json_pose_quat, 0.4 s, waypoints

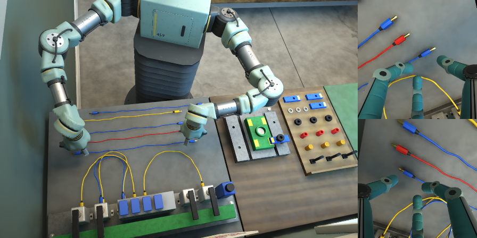R 618 -269 71, 1 -3 -100, -29 96 -3, 38, tips 0 -47 147, 15 9 146, -15 9 146. L 485 166 70, 0 3 -100, -29 96 3, 38, tips 0 47 147, 15 -9 147, -14 -8 147. Base. Camera 926 43 1134, -44 6 -90, -15 98 13
{"right": {"position": [0.618, -0.269, 0.071], "rotation": [0.002, -0.145, 0.989, -0.017], "gripper": 0.038, "thumb": [0.000, -0.047, 0.147], "index": [0.015, 0.009, 0.146], "middle": [-0.015, 0.009, 0.146]}, "left": {"position": [0.485, 0.166, 0.070], "rotation": [0.001, -0.147, 0.989, 0.016], "gripper": 0.038, "thumb": [0.000, 0.047, 0.147], "index": [0.015, -0.009, 0.147], "middle": [-0.014, -0.008, 0.147]}, "base": [0.000, 0.000, 0.000]}

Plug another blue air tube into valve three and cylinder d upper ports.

{"right": {"position": [0.621, -0.268, 0.026], "rotation": [0.002, -0.132, 0.991, -0.020], "thumb": [0.000, -0.046, 0.146], "index": [0.016, 0.009, 0.147]}, "left": {"position": [0.482, 0.165, 0.017], "rotation": [-0.002, -0.147, 0.989, 0.018], "middle": [-0.015, -0.008, 0.147]}}
